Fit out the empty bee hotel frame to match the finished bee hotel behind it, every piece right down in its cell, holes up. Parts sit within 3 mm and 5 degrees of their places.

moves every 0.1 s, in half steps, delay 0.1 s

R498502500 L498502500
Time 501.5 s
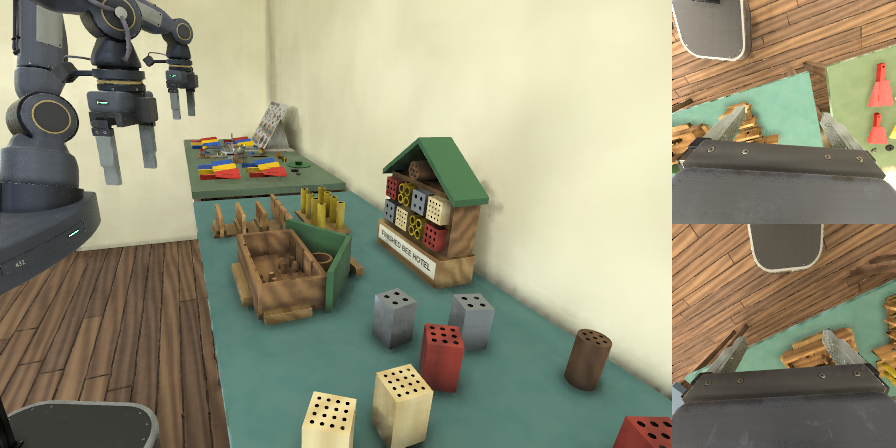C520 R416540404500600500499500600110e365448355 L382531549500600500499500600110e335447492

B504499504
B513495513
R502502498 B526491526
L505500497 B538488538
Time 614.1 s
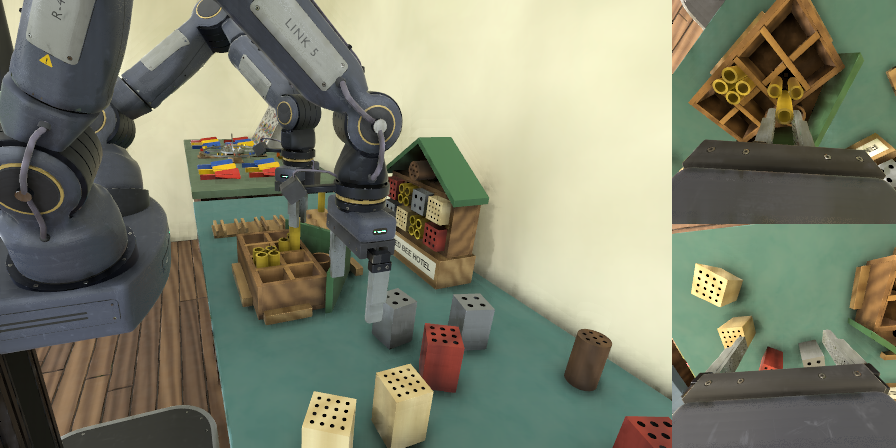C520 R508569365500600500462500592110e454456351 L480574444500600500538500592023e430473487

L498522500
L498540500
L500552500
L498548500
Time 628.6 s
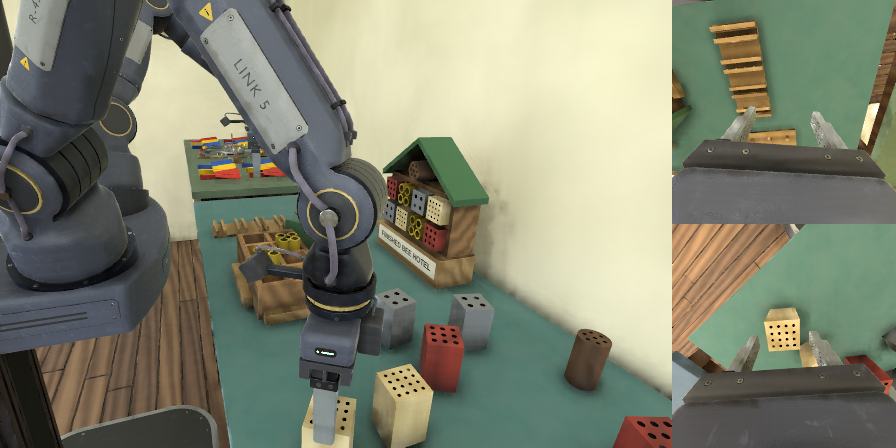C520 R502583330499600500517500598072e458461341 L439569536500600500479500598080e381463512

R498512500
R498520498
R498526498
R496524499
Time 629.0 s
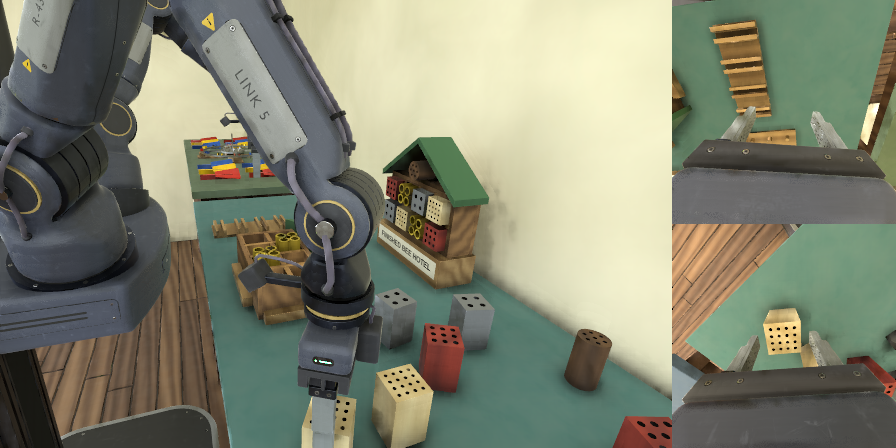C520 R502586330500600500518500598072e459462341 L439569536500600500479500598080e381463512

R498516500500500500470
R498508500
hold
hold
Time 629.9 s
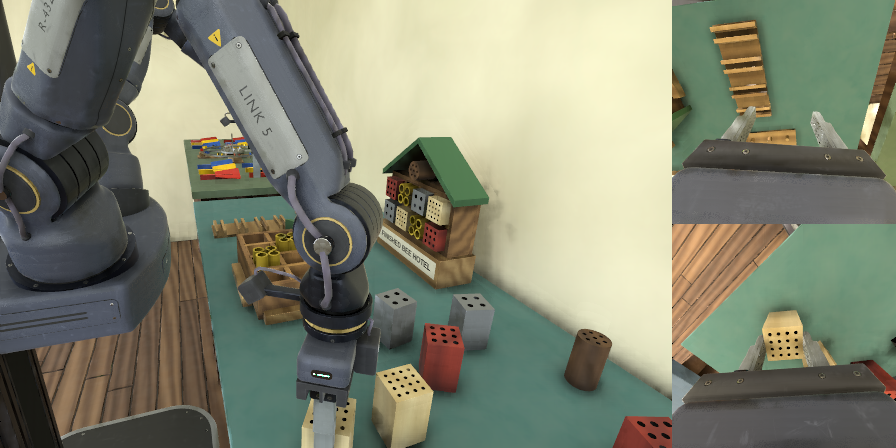C520 R501589330500600500518500598050e461464341 L439569536500600500479500598080e381463512

R497456506
R493436515500498500500
R484422536500494500500
R476420559500492500500
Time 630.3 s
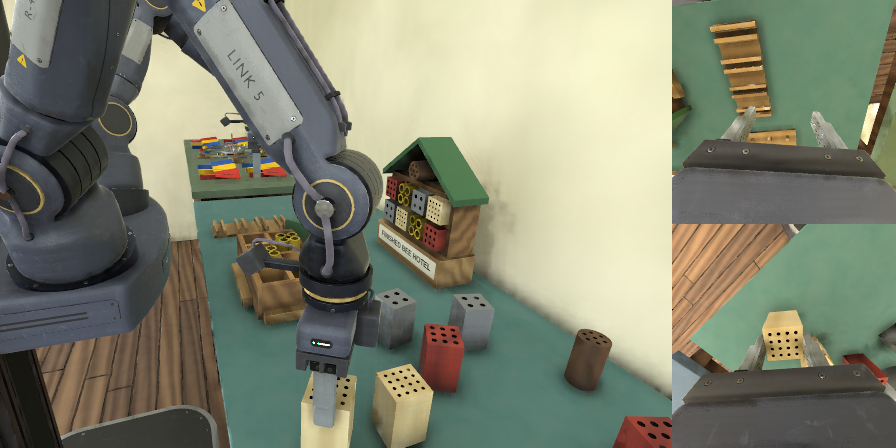C520 R501579331500600500518500598050e454459342 L439569536500600500479500598080e381463512

R467428582500488500500
R460440599500484500500
R456460610500484500500
R455480616500482500500
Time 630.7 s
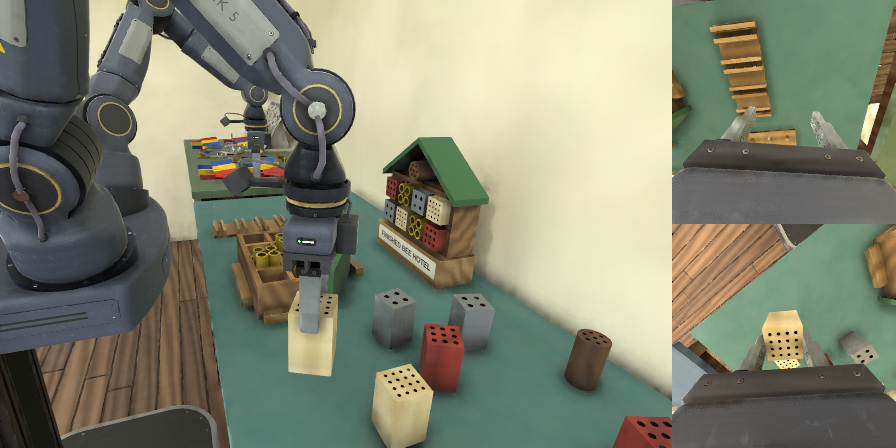C520 R494563349501600500509500600050e438450344 L439569536500600500479500598080e381463512

R455494616500482500500
R455500616502482500500
R455502614502482502500
R455500614502484502500
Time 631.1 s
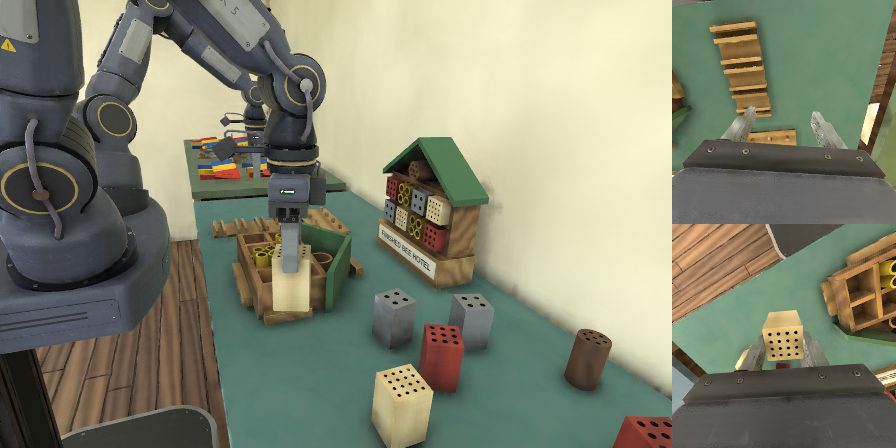C520 R485560374501600500495500600050e434448347 L439569536500600500479500598080e381463512

R455502616502484500500
R455502616502482500500
R455502614500482500500
R455502614500482500500
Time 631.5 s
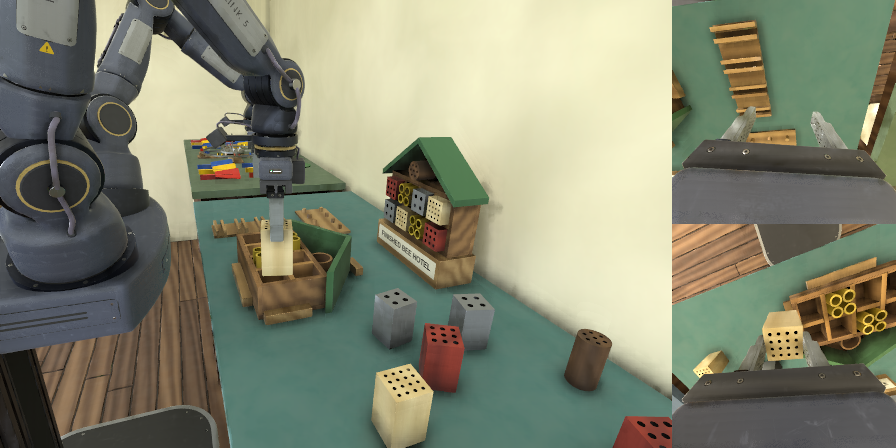C520 R475560400501600500482500598050e439448356 L439569536500600500479500598080e381463512

R455502616502482500500
R457500613502484500500
R464500596502486500500
R469502578502488500500
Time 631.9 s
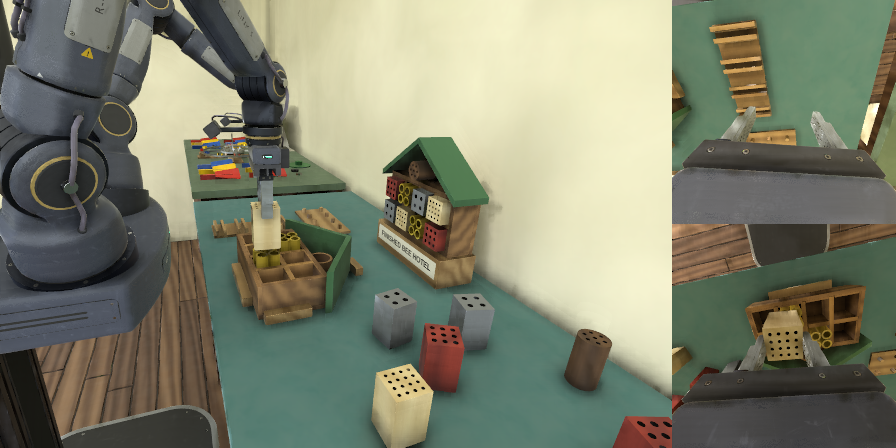C520 R466560425501600499469501595050e443450372 L439569536500600500479500598080e381463512

R479508555502492500500
R486516538502494500500
R493530521
R494540511500498500500
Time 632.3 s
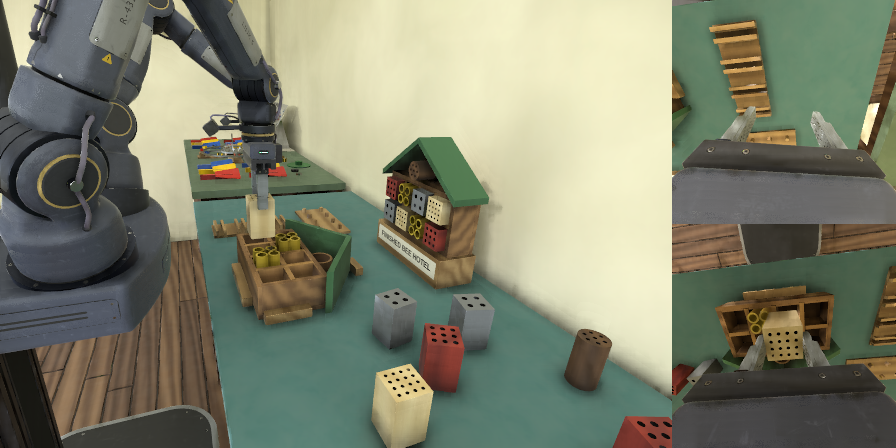C520 R461562439500600500463500593050e444452383 L439569536500600500479500598080e381463512

R497538504
R498526500
R498512498
hold
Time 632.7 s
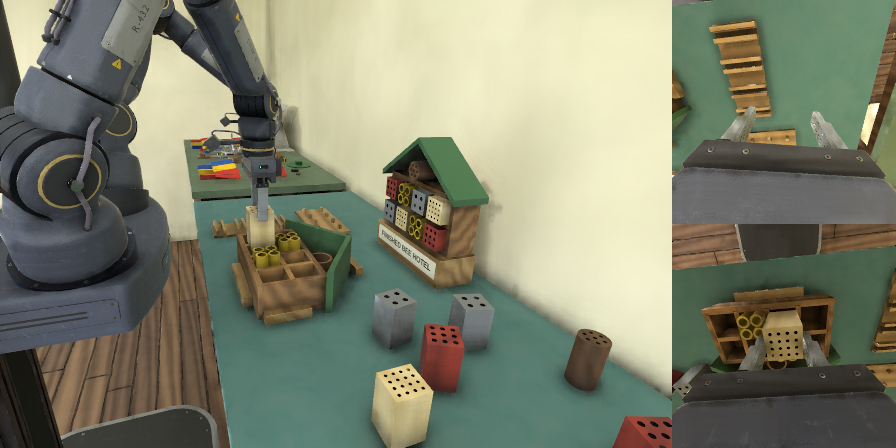C520 R460569441500600500462500592050e446455388 L439569536500600500479500598080e381463512

R500500498
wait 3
R498502500
R498506500
R498510500
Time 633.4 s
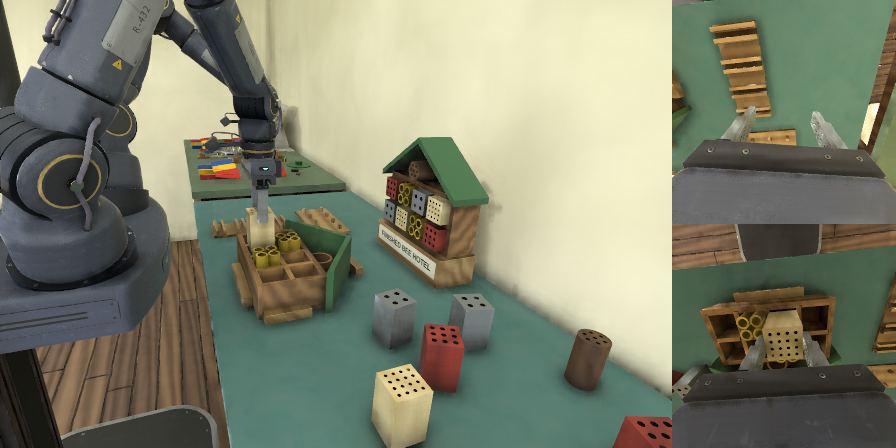C520 R460570441500600500462500592050e446455389 L439569536500600500479501598080e381463512

R498510498
R498512498
R498512498
R498512498
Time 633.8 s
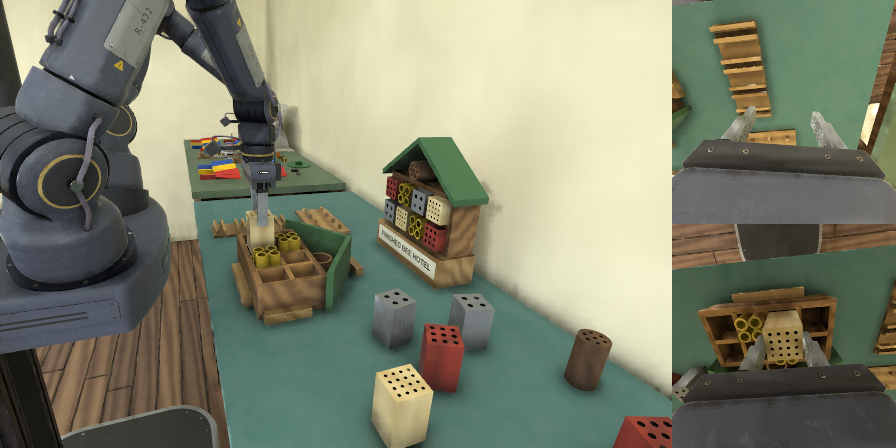C520 R460572441500600500462500592050e447455390 L439569536500600500479501598080e381463512

hold
hold
R498502500
R498510500
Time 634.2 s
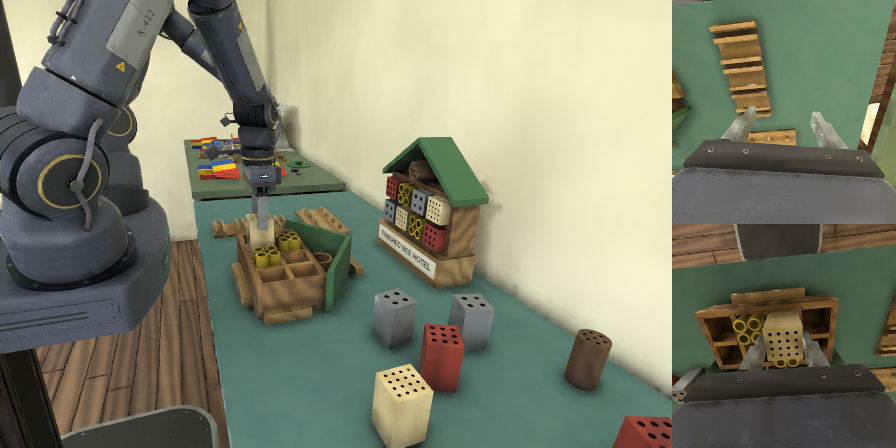C520 R460573440500600500462500592050e447456391 L439569536500600500479501598080e381463512

R500522500
R500538498
R498550498
R498548498
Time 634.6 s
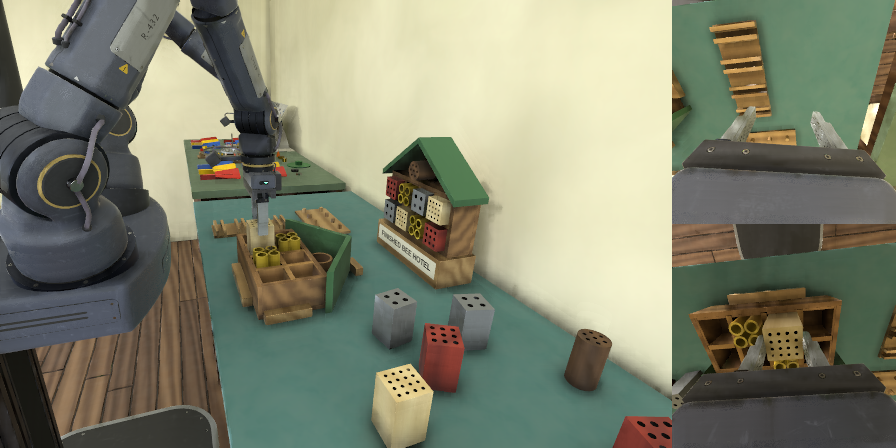C520 R460578441500600500462500592050e448458394 L439569536500600500479500598080e381463512

R498538498
R498524500
R500512500500500500514
R500504500502500500505
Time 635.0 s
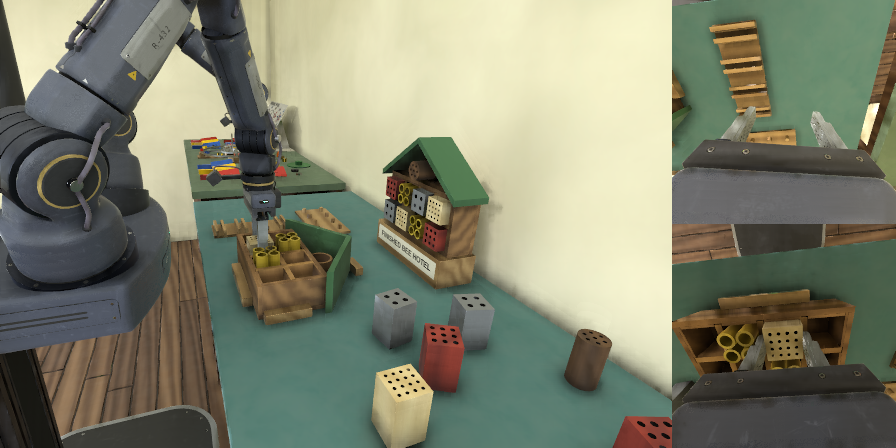C520 R460586441500600500462500592050e450462400 L439569537500600500479500598080e381463512

hold
hold
hold
hold
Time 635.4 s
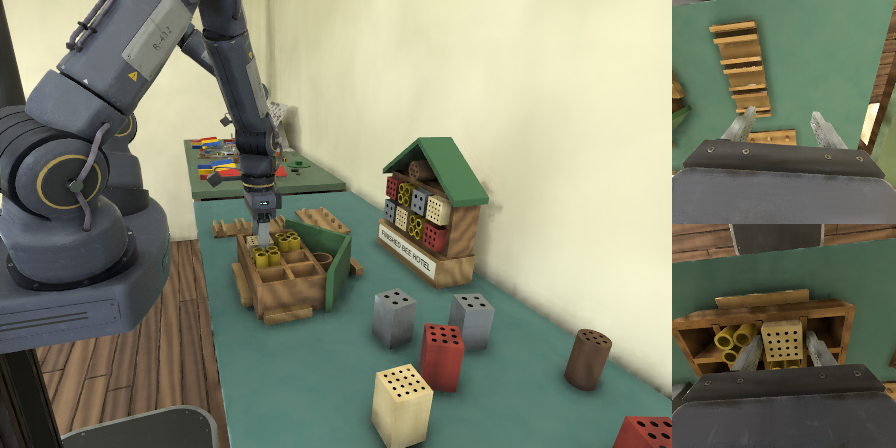C520 R460587441500600500462500592062e451462400 L439569536500600499479501598080e381463512

R498500498
R498490498
R498478498
R500460498
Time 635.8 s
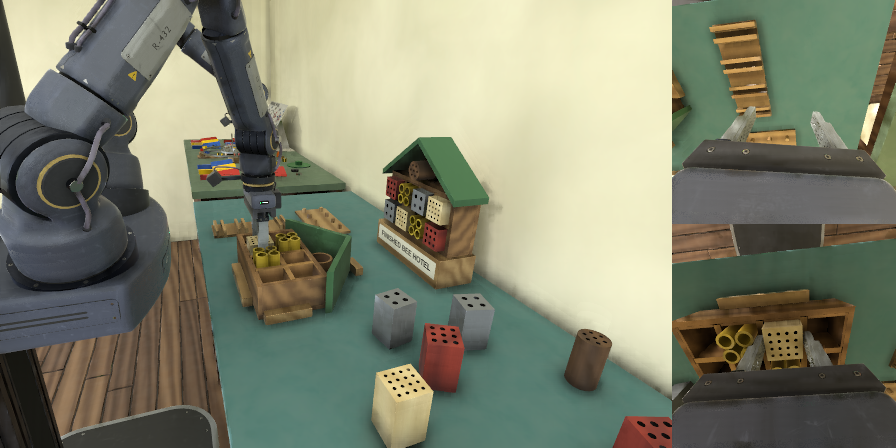C520 R460586441500600500462500592055e451462399 L439569537500600499479501598080e381463512

R503450494
R515458484500502500500
R531474471498506500517
R552488454500510500500
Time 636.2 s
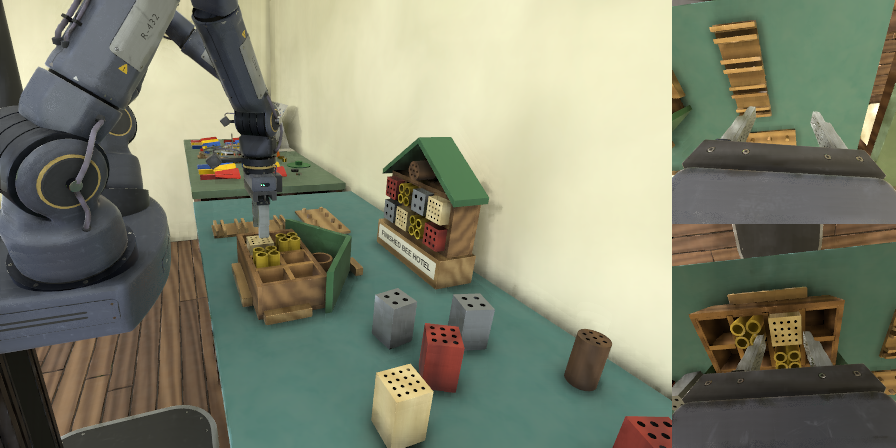C520 R461577439500600500462500593055e449457392 L439569536500600499479501598080e381463512

R567498438500512500500
R581502424500514500500
R590502417500516500500
R592502418500518500500
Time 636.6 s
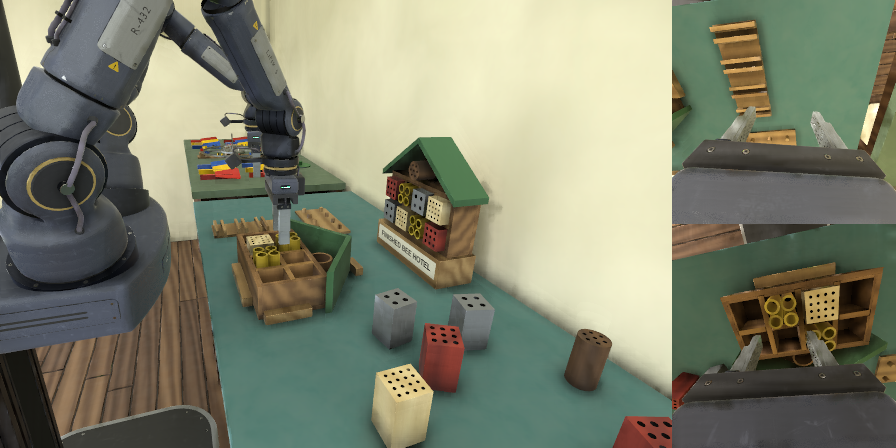C520 R476575426500600500471500596071e453456381 L439569536500600499479501598080e381463512

R592502418500518500500
R593502416500516498500
R593502416500516498500
R590502417500518500500
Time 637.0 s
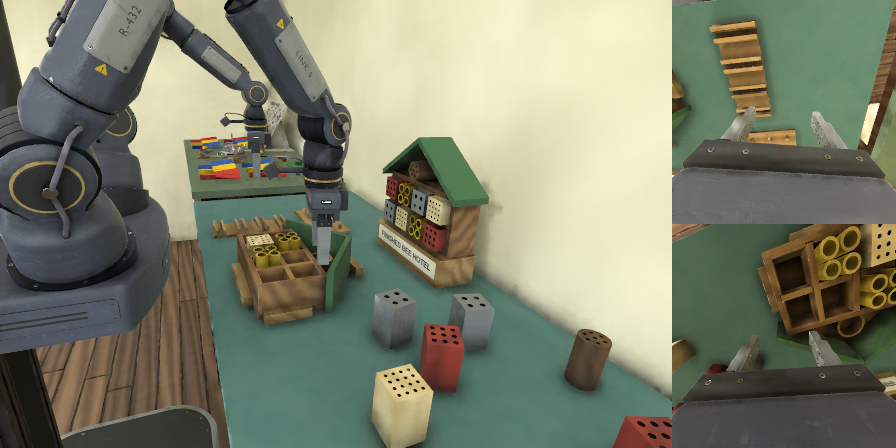C520 R497575408500600501484499599072e459459370 L439569536500600499479501598080e381463512

R590502417498516500500
R593502416498516500500
R593502416500518500500
R588504419500518498500
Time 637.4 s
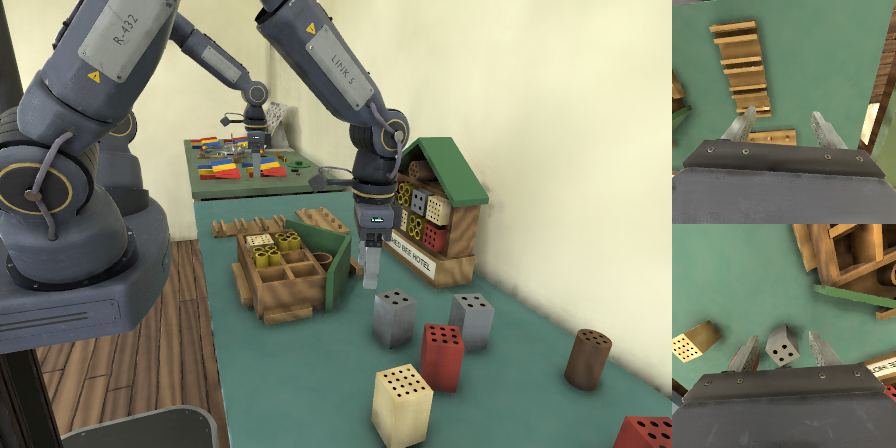C520 R517575389500600500496500600072e466464363 L439569536500600500479501598080e381463512

R585502423500516498500
R571502437500512500500
R555502448500510500500
R538504464500508498500
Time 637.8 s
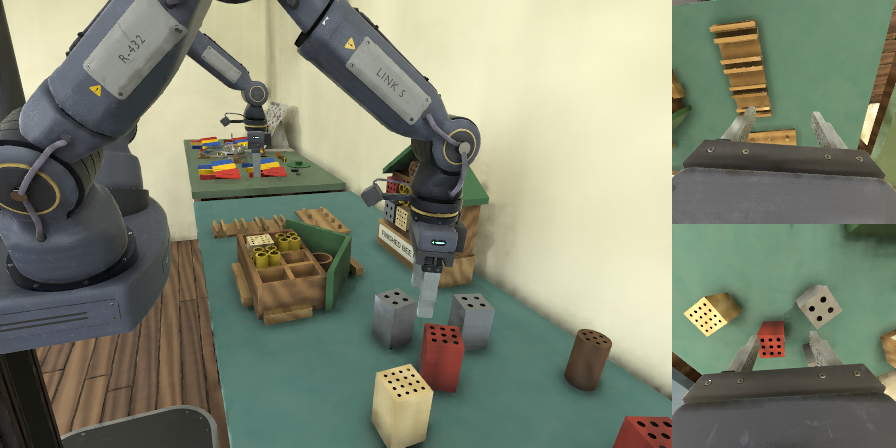C520 R535575373499600501508499600072e473472358 L439569536500600500479500598080e381463512

R524510476
R512524488498502500500
R507534493
R503534496
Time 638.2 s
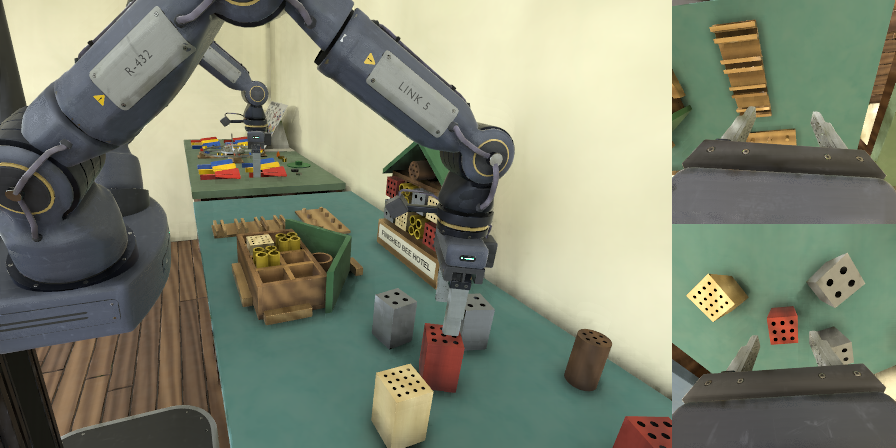C520 R542578367499600500512500599072e477477357 L439569536500600500479500598080e381463512

R498524498
R498514500
R498504500
hold
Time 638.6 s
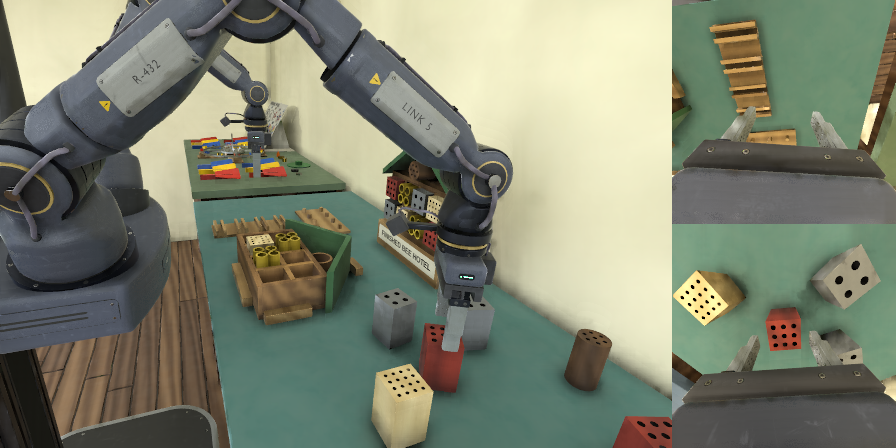C520 R542583366499600500512500599072e479480357 L439569536500600500479500598080e381463512

R498500500
hold
R498506500
R498512500
R498520500502502498500
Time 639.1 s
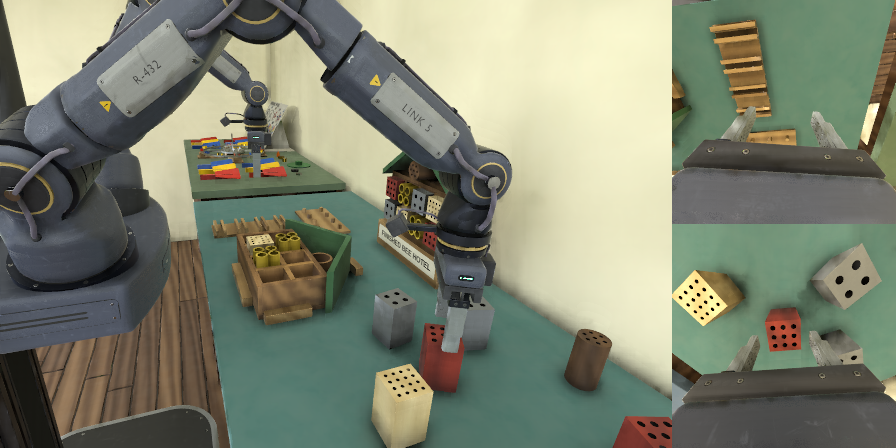C520 R542584366500600500512500599072e479480357 L439569536500600500479500598080e381463512

R498526500
R496522499
R496516499500500500470
R498508500
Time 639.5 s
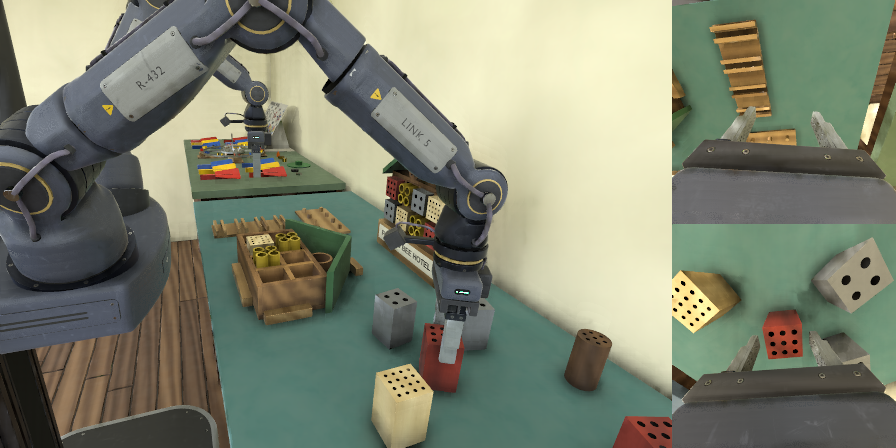C520 R542588366500600501513499599072e481482357 L439569536500600500479500598080e381463512

hold
hold
hold
hold
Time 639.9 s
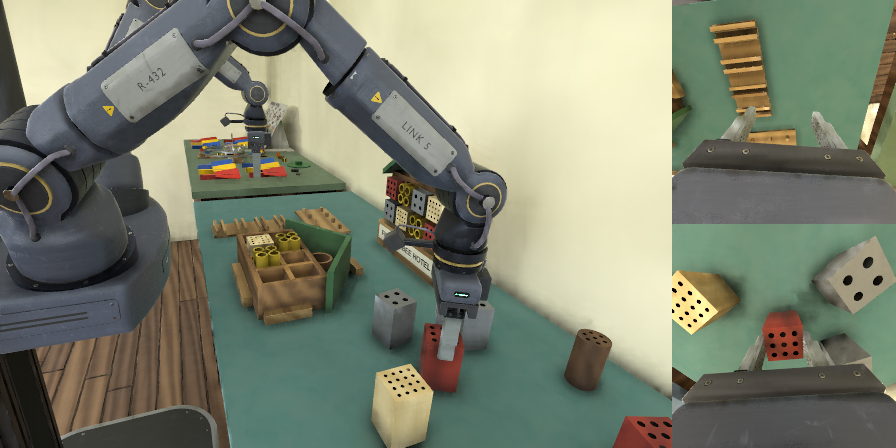C520 R542589366500600501513499599050e481482357 L439569536500600500479500598080e381463512

R498498500
R498490500
R498476500
R498454498 L498500500
R498434500
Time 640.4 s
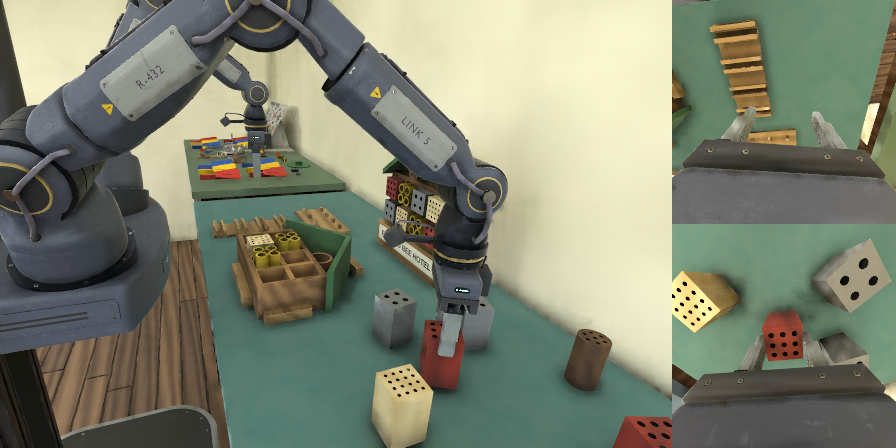C520 R542587367500600501513499599050e480481357 L439569536500600500479500598080e381463512

R493422503500498500500
R486416512
R473424530500496500500
R459438550500492500500
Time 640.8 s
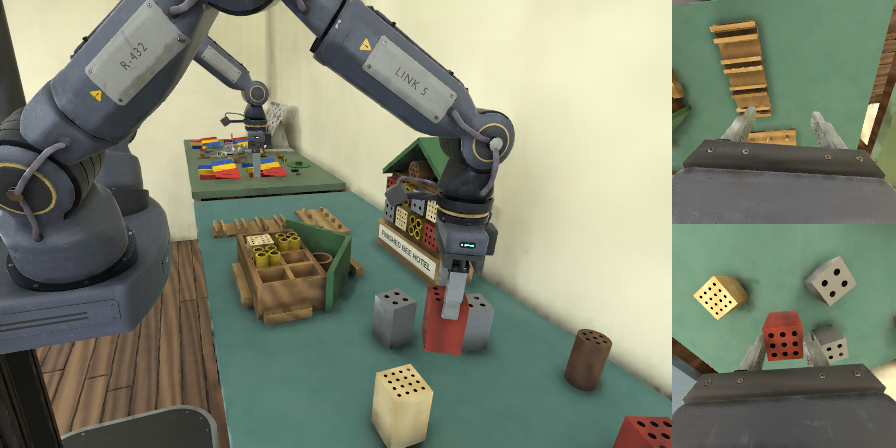C520 R541570368500600501512499599050e474472356 L439569536500600500479500598080e381463512

R442458570500488500500
R432480584500486500500
R426492593500484500500
R422498595500484500500
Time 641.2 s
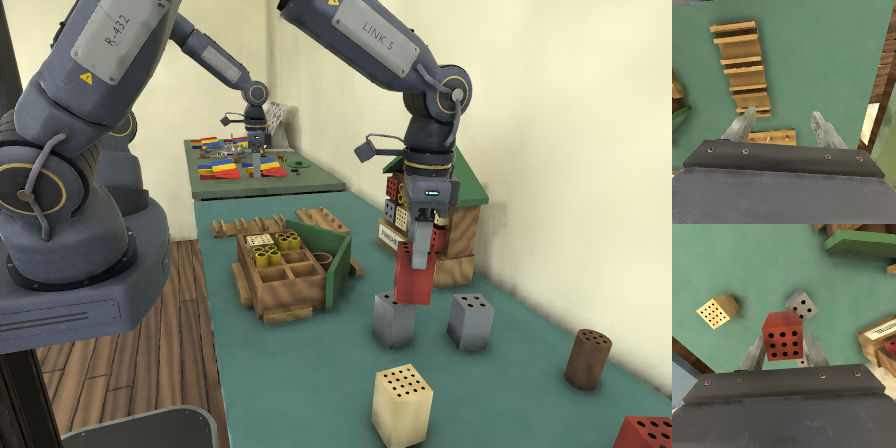C520 R529561383501600501504499600050e465463360 L439569536500600500479500598080e381463512

R420500596500486500500
R422500597500486500500
R421500599500484500500e483490530
R419500598500484502500
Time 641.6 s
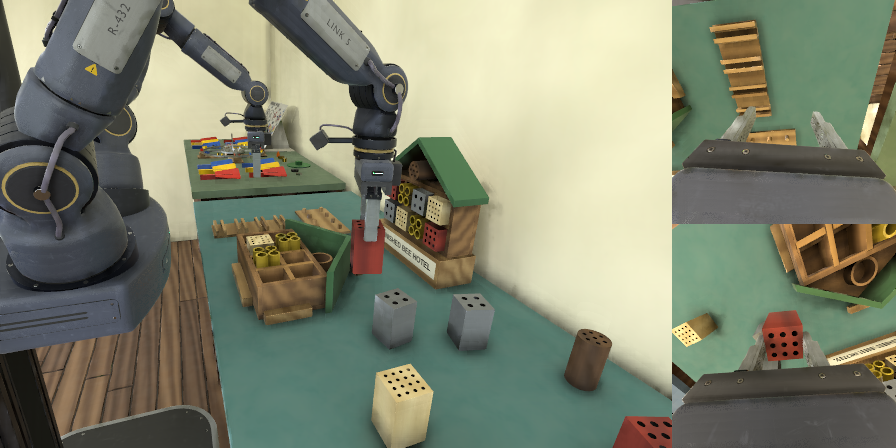C520 R513560404501600500493500600050e459458367 L439569536500600500479500598080e381463512

R419500598502484502500
R422500597502484500500
R424500597500484500500
R421500599500484500500
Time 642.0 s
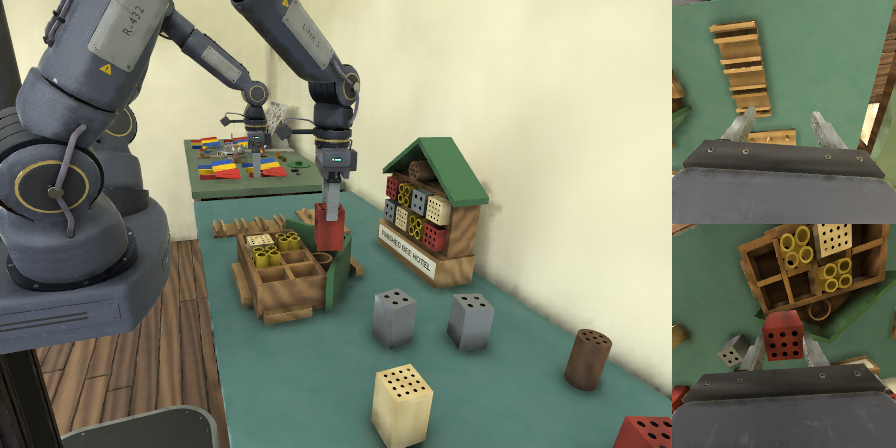C520 R495560426500600500481500598050e455457376 L439569536500600500479500598080e381463512

R422500595500484500500
R424500593502484500500
R434500583502488500500
R447500564500490500500
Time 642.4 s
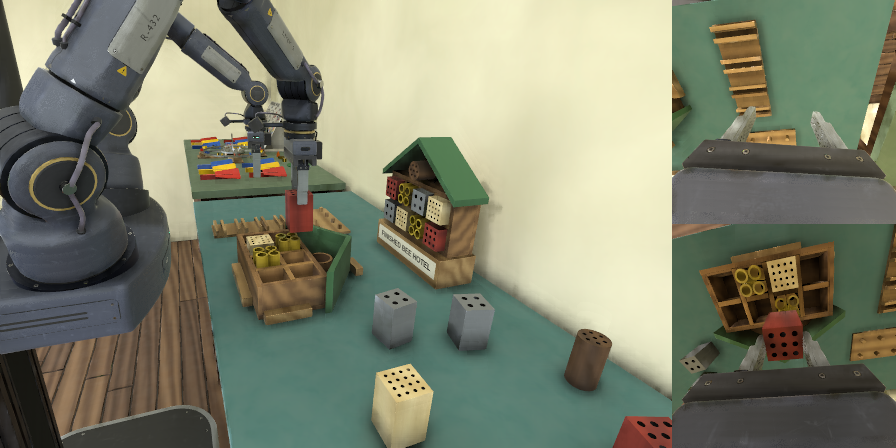C520 R479560448500600500468500595050e452458389 L439569537500600500479500598080e381463512

R460506548500492500500
R473516532502494500500
R485530518
R491538509
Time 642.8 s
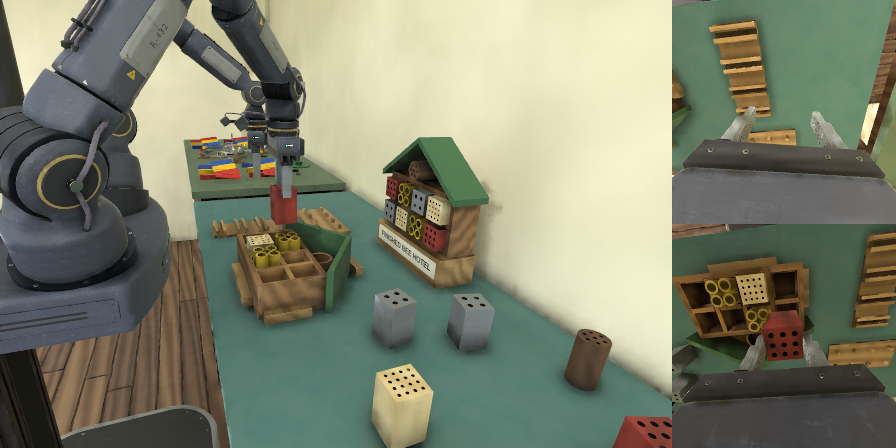C520 R470562460500600500463500593050e450460397 L439569537500600500479500598080e381463512

R495536503
R498524500
hold
R500504498
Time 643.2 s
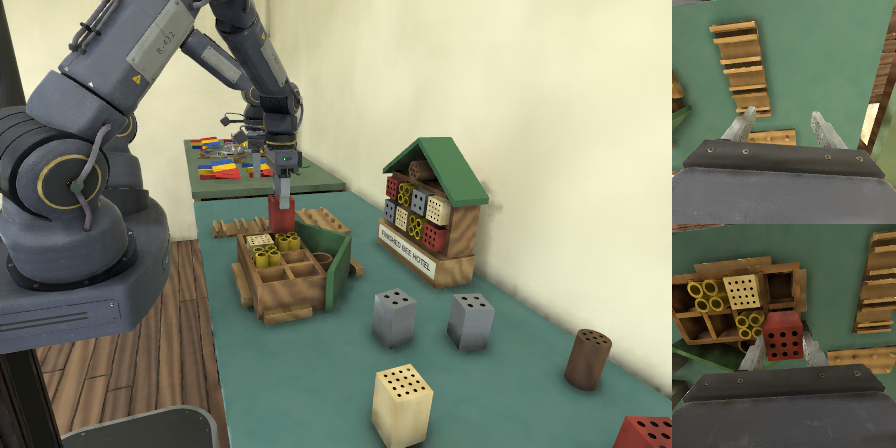C520 R469569461500600501462499593050e451463401 L439569537500600500479501598080e381463512

R500500498
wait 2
R498500498
R498502498
R497506495
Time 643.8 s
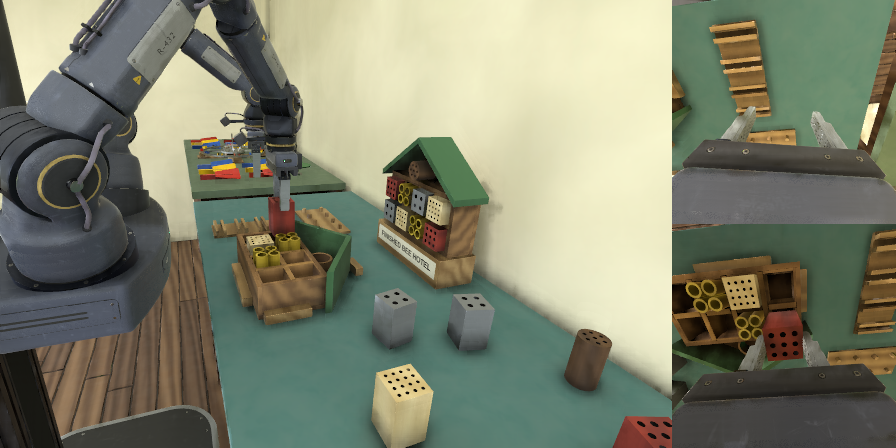C520 R469570461500600501462499593050e451463401 L439569537500600499479501598080e381463512

R497510493
R499512496
R498512498
R498512498
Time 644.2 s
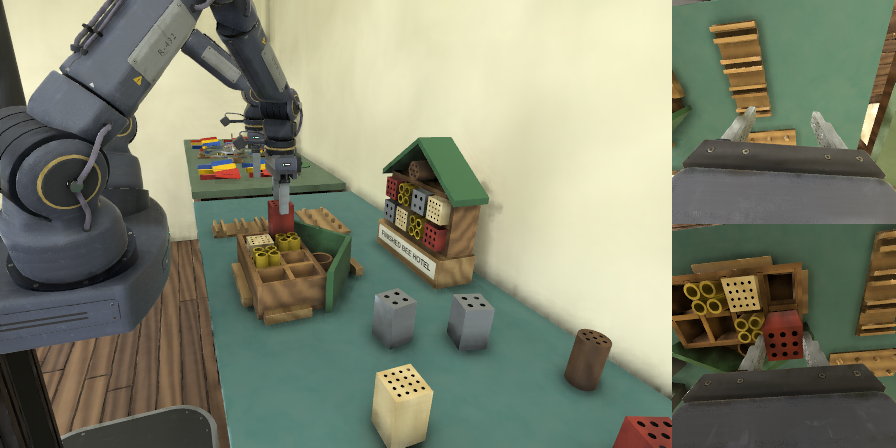C520 R468572461500600501462499593050e451464402 L439569537500600499479501598080e381463512

R498512498
hold
R500502498
hold
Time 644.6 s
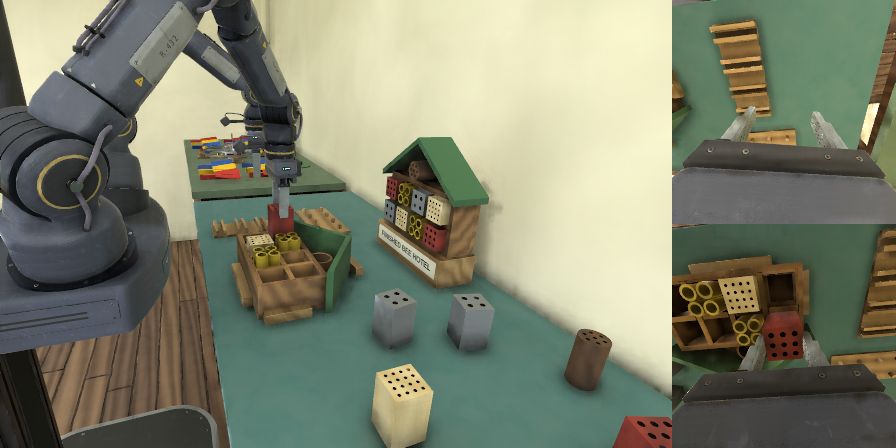C520 R468574460500600501462499593050e452465403 L439569537500600500479501598080e381463512

hold
R498508500
R498522500
R498540498
R500550498
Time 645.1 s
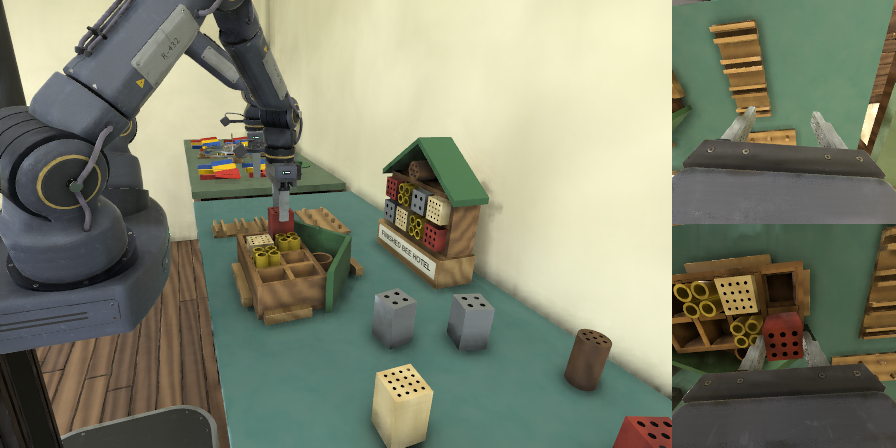C520 R468577461500600501462499593050e452465404 L439569537500600500479501598080e381463512

R500546498
R498538498
R498524498
R498512498500498500514
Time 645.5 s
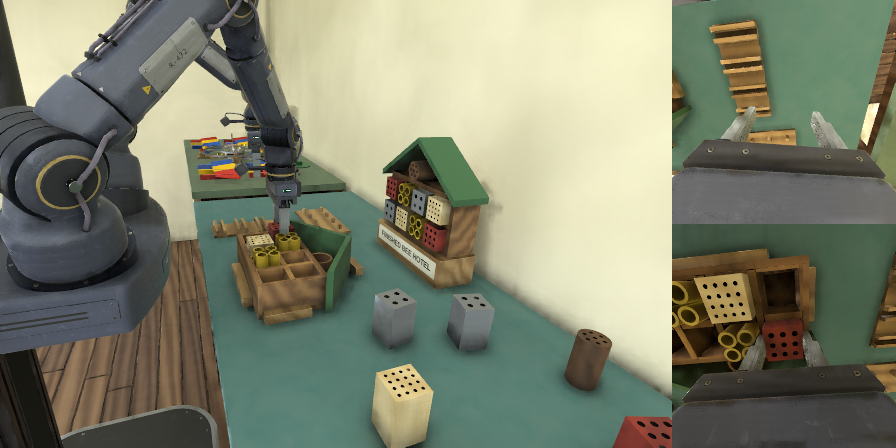C520 R468586461500600501462499593050e454470408 L439569537500600500479501598080e381463512

R498504498500498500504
hold
hold
R498500500
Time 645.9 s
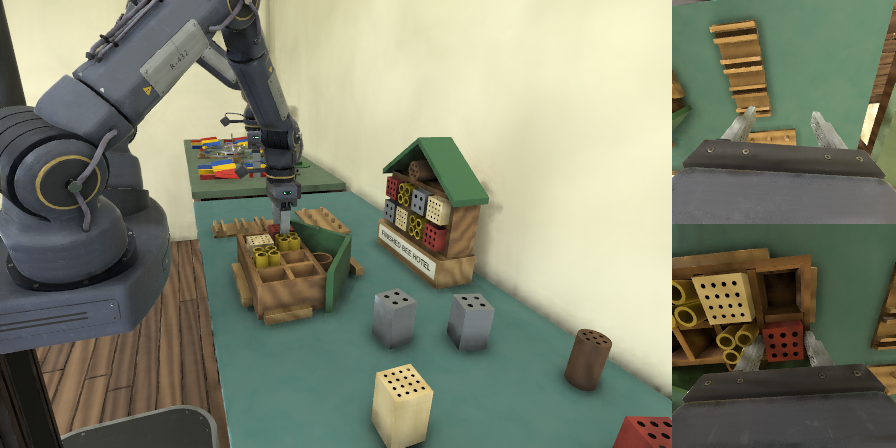C520 R468587461500600501462499592063e455471409 L439569537500600500479501598080e381463512

R500490498
R500476498
R500458498
R503450494
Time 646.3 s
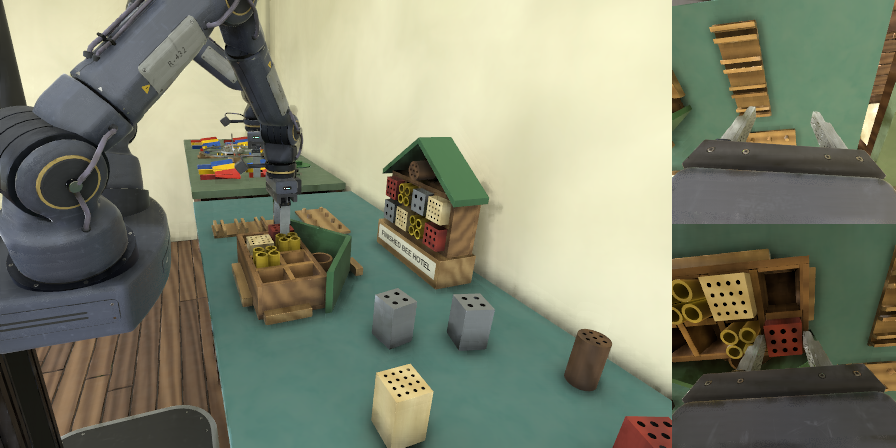C520 R469583460500600501461499592054e454469408 L439569537500600499479501598080e381463512

R517460484500502500500
R535476471500504500518
R558490455500506500500
R579496438500506500500
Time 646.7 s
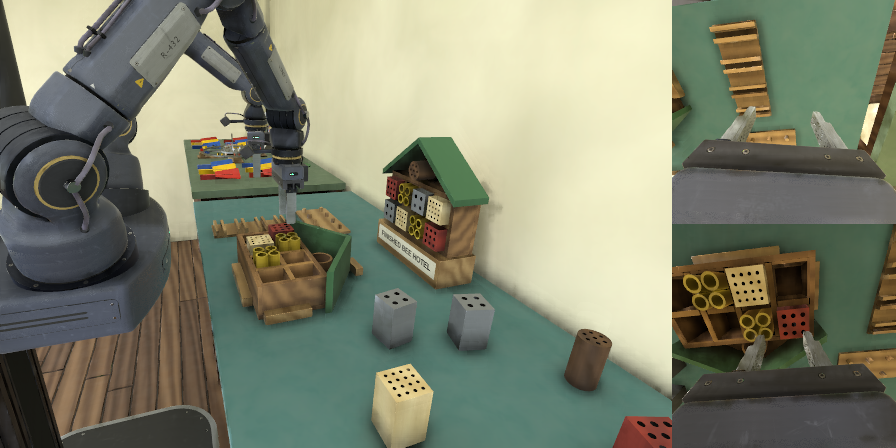C520 R474575456500600501463499593054e454465401 L439569537500600499479501598080e381463512

R591502428498506500500
R602502421498508500500
R599502425500508500500
R600500423500508498500e541516448
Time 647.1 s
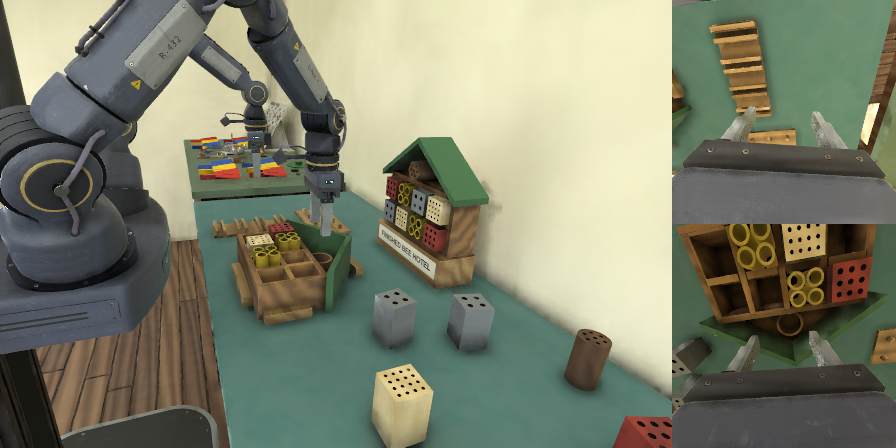C520 R495575440500600500468500595072e462466391 L439569537500600499479501598080e381463512

R604500420500508498500e541520450
R602500423500508500500
R600502423500508500500
R602502421500508500500
